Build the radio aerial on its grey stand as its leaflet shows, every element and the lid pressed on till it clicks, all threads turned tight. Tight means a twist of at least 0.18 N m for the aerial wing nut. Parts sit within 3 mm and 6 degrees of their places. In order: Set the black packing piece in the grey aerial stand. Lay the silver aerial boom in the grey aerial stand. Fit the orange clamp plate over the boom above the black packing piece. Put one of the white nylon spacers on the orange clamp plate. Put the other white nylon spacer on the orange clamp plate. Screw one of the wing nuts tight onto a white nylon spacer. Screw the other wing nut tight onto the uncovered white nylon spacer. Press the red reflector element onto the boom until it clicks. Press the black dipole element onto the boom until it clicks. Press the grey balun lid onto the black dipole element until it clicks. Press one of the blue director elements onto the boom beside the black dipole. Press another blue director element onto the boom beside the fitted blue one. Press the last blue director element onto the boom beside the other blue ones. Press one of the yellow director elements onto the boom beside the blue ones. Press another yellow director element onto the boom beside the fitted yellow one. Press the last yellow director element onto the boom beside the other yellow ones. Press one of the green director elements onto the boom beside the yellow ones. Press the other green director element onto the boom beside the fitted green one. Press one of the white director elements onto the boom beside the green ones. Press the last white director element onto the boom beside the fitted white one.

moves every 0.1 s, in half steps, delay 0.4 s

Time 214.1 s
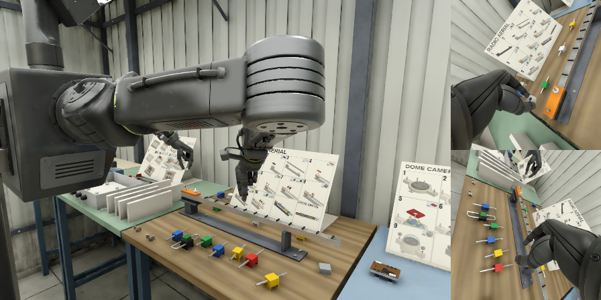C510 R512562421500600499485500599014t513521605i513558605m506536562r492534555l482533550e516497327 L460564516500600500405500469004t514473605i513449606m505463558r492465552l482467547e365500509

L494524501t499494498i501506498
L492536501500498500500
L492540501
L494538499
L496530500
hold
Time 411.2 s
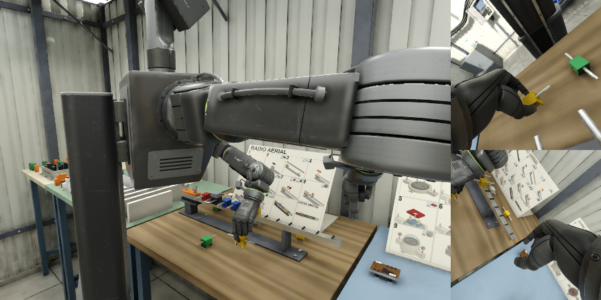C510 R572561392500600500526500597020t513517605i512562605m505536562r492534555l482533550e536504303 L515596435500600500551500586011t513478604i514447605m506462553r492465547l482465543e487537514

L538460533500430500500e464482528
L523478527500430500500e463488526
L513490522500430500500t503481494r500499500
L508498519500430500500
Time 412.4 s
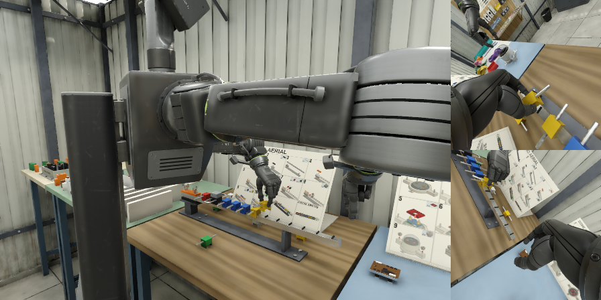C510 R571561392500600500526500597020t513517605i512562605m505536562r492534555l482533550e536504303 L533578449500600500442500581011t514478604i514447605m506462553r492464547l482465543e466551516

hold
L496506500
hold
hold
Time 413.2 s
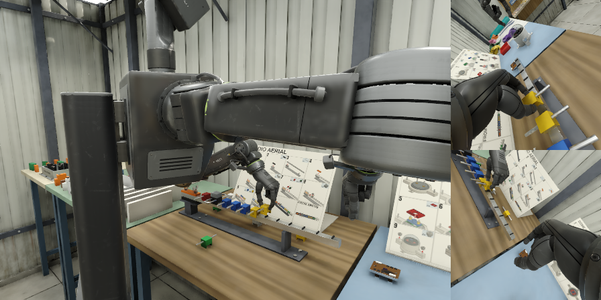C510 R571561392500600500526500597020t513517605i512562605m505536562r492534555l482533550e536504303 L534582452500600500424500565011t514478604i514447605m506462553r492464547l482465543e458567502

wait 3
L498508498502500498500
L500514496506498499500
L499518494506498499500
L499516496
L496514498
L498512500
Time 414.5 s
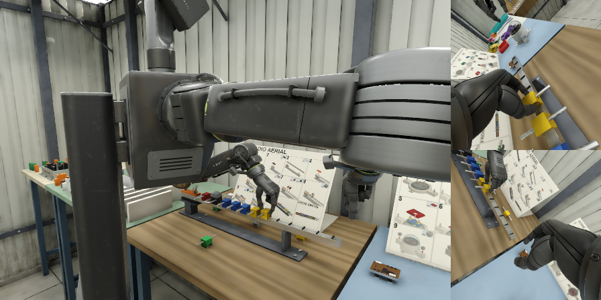C510 R571561392500600500526500597020t513517605i512562605m505536562r492534555l482533550e536504303 L534586451501600503424498564011t514478604i514447605m506462553r492464547l482465543e457568501

hold
hold
hold
hold
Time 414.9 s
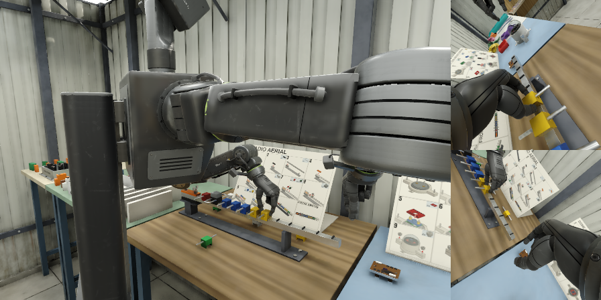C510 R571561392500600500526500597020t513517605i512562605m505536562r492534555l482533550e536504303 L534587451501600503424498564011t514478604i514447605m506462553r492464547l482465543e457568501

L496500501
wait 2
L494500503t504470487i504528486m500500501
L489502505t506458476i508540474l500500501
L489508505t507456473i509541470
L491514505i510542470
L494518503t507460475i511544468m500500499l500500499
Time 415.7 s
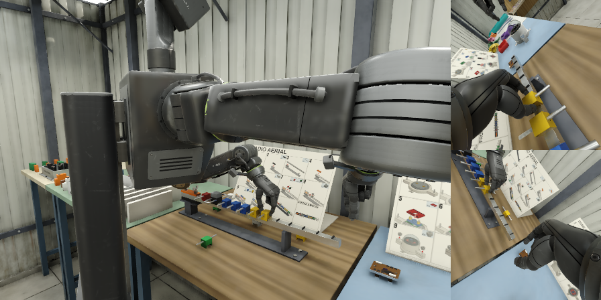C510 R571561392500600500526500597020t513517605i512562605m505536562r492534555l482533550e536504303 L534587451501600503424499564010t514477604i514447605m506462553r492464547l482465543e456568501

L496524501t507462477
L498526502t507464478i512547468
L498530502t506463477i511547471
hold
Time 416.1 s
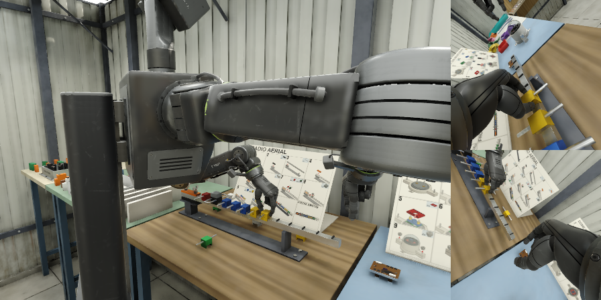C510 R571561392500600500526500597020t513517605i512562605m505536562r492534555l482533550e536504303 L533587452501600503424499565007t513472602i512442605m506462553r492464547l482465543e455568501

hold
L500516500
L500508500
L500500500
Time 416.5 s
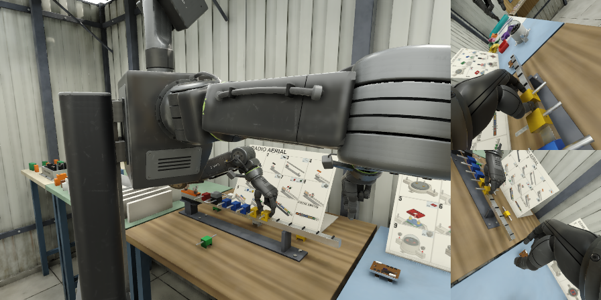C510 R571561392500600500526500597020t513517605i512562605m505536562r492534555l482533550e537504303 L533588452502600503424500565007t512471602i512442604m506462552r492464547l481465542e454568501

L500494500
L500492500
L498490500
hold
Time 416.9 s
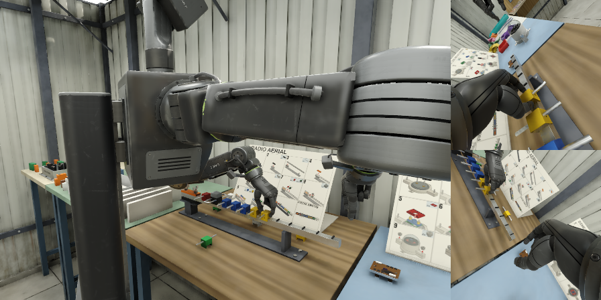C510 R571561392500600500526500597020t513517605i512562605m505536562r492534555l482533550e537504303 L533588452501600503424499564007t513471602i512441604m506462552r492464547l481465542e455568501

hold
hold
L500494496t502479491i505528490
L502494496t500500499i500501500
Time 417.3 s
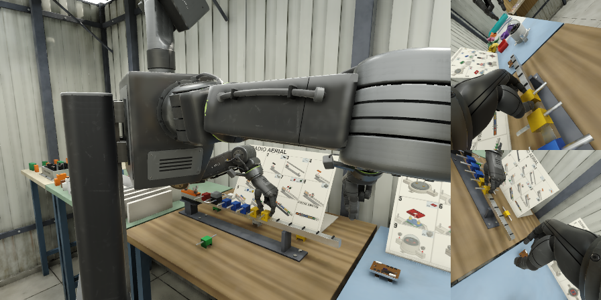C510 R571561392500600500526500597020t513517605i512562605m505536562r492534555l482533550e536504303 L533587452500600503424498565007t513471603i512441605m506462552r492464547l481465542e455568501

L502494496t500501500i500498500
L500494498i500496500
L498488500502508500500t500499499i500496500e514488514
L498480500500518500500t500499499i500496500e524472533
L498468500500532500500t501500499e535452555
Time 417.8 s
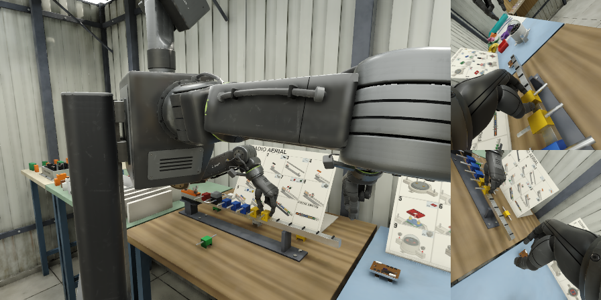C510 R571561392500600500526500597020t513517605i512562605m505536562r492534555l482533550e536504303 L533587452501600503424499565011t513475603i512442605m506462552r492464547l481465542e456568501

L498460500500542500500i500500499e544436564
L492444497500554500500t500506501i500502500m500501504r500500501l500501503e554422565
L487428494500562500500t499506501m500501505r500502505e561412562
L475410491498566500500t499506502m500500505r500501504l501502505e559402562
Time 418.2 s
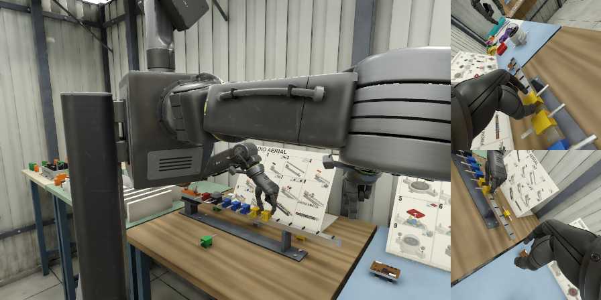C510 R571561392500600500526500597020t513517605i512562605m505536562r492534555l482533550e536504303 L533584451501600504430498571013t513475603i512437605m506462552r492464547l481465542e459564505

L465398492498564502500m499500505l501501502e557392558
L457398493498558502500m499500505r500500502e546392550
L456404495500552502500l500500501e537398541
L460420497500542502500m500500502r500500502e527414530
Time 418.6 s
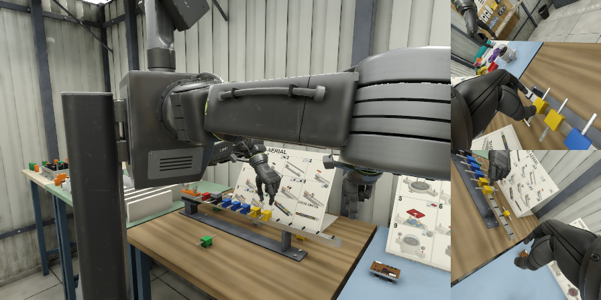C510 R571561392500600500526500597020t513517605i512562605m505536562r492534555l482533550e536504303 L532573450503600504458498591018t513481604i512439605m506463557r492466551l481466546e469550516

L468438498500532502500e520432521
L480464500m500500501r500500502l500500501e511460511
L490482501l500500501
Ll500500501
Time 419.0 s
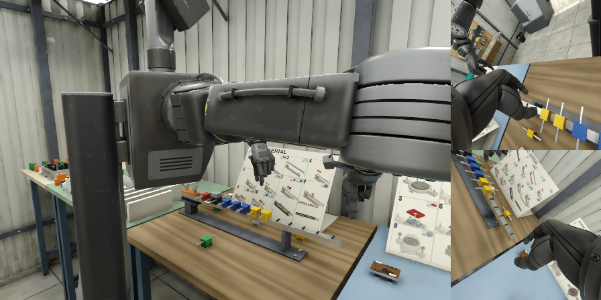C510 R571561392500600500526500597020t513517605i512562605m505536562r492534555l482533550e536504303 L525556449504600503488498599019t512483605i512438605m505463561r492466553l482467547e476533524

Lr500501501l501500501
Ll501500501
hold
L496500498498502500500l500500501
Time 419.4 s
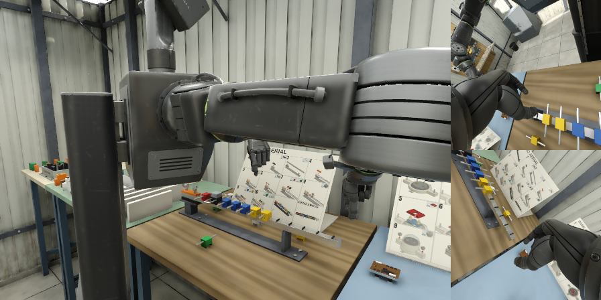C510 R571561392500600500526500597020t513517605i512562605m505536562r492534555l482533550e536504303 L523552449503600502496498600019t512483605i512438605m505464562r492466555l482467549e477527525

L493496493494508499500e498496504
L488490484486514498500e498492504
L483480476478522495500e497486506
L480472467468526494500e495484507
L479462461459530491500e493480509
L479450455451530488500e490476513
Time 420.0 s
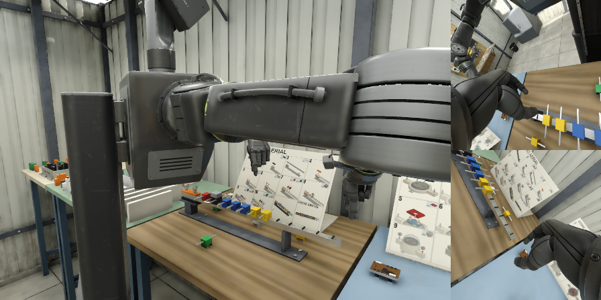C510 R571561392500600500526500597020t513517605i512562605m505536562r492534555l482533550e536504303 L523551448503600500499500600019t512483605i512438605m505464562r492466555l482467550e477527525

L484436454441526485500e491472511
L494424453436518482500e488466515
L507414459430506477500e484466514
L528406467429492473500e482462516
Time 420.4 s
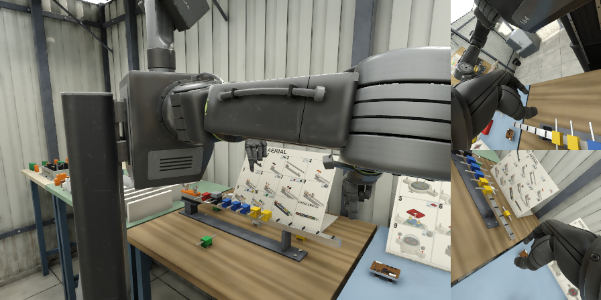C510 R571561392500600500526500597020t513517605i512562605m505536562r492534555l482533550e536504303 L520546442505598480515519597019t512483605i512438605m505464562r492466555l482467550e476523527

L551404482431474469500e478462515
L576408503439456468500e476460515
L599422529451438470500e472462515
L618446557467424476500e470462514
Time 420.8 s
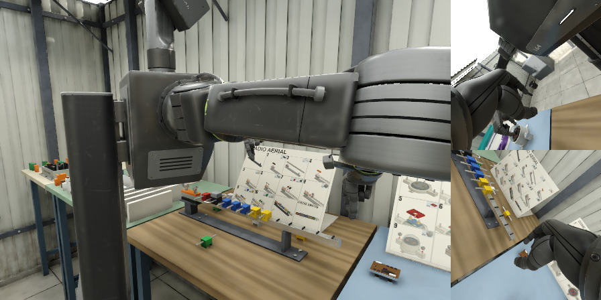C510 R571561392500600500526500597020t513517605i512562605m505536562r492534555l482533550e536504303 L520533433512582445528550582019t512483605i512438605m505464562r492466555l482467550e473517530

L625476584486412482500e468466512
L621512612509408493500e466464514
L602548632530410506500
L572578646546418522500e460466511
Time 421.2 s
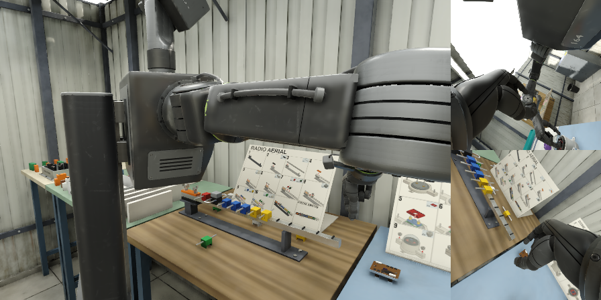C510 R571561392500600500526500597020t513517605i512562605m505536562r492534555l482533550e536504303 L534516433542555428520572567019t512483605i512438605m505464562r492466555l482467550e469510532

L534600647556432535500e459466509
L493616640564452550500e461468507
L452622625563472560500e461472505
L421612603556492565500e463472503
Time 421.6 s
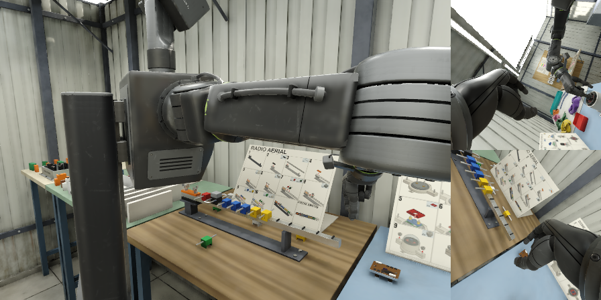C510 R571561392500600500526500597020t513517605i512562605m505536562r492534555l482533550e536504303 L556519453574556462486568572019t512483605i512438605m505464562r492466555l482467550e463504534

L398598578546510568500
L383578552534524567500
L377558531520534563500e472484500
L381538513509542558500e476484501
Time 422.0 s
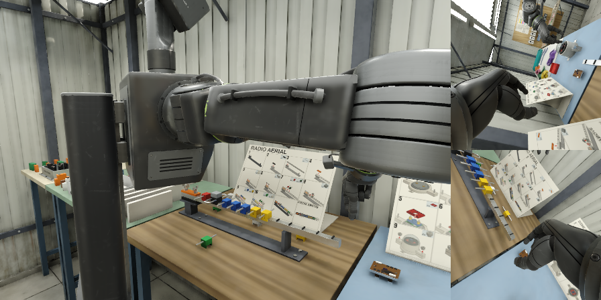C510 R571561392500600500526500597020t513517605i512562605m505536562r492534555l482533550e536504303 L555539478559580506450530581019t512483605i512438605m505464562r492466555l482467550e456499535

L391522502498544548500e480484500
L402508494491542541500e484492500
L417498488486538532500e486492500
L433492488485532524500e492496499
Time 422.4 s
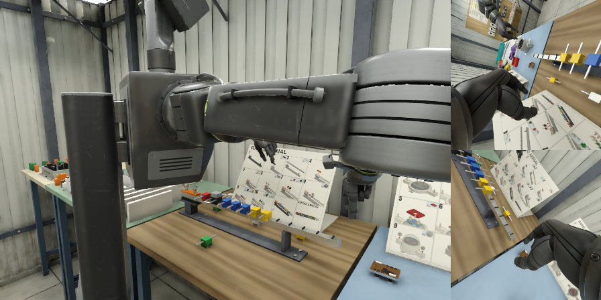C510 R571561392500600500526500597020t513517605i512562605m505536562r492534555l482533550e536504303 L535554487528594518458495590019t512483605i512438605m505464562r492466555l482467550e450496536

L451492488486526516500e494492499
L467492492489516511500
L480496496493510505500
hold
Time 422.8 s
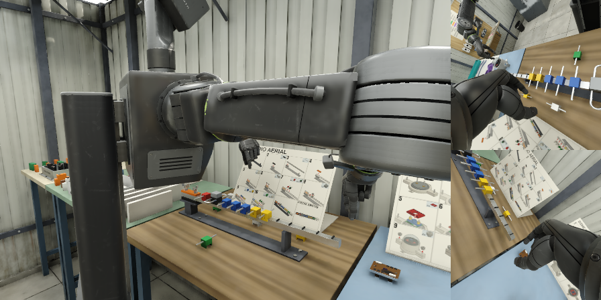C510 R571561392500600500526500597020t513517605i512562605m505536562r492534555l482533550e536504303 L518555486509599509483493598019t512483605i512438605m505464562r492466555l482467550e446495536

hold
hold
hold
L498498498
